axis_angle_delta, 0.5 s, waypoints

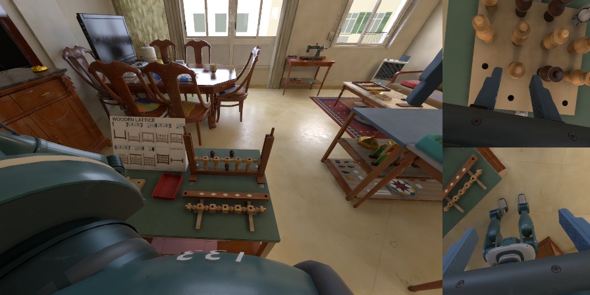R 393 -138 590, 0 0 -100, 0 -100 0, 110. L 172 640 83, -18 39 -90, 92 40 -1, 38. Base. Head 31 41. Camera 102 44 662, 65 39 -65, 52 -86 0

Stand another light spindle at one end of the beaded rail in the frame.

right position: 0.0 0.0 0.0
left position: -0.7 1.4 -3.8; rotation: -0.66 -0.37 -0.66 0.1
base: 0.0 0.0 0.0
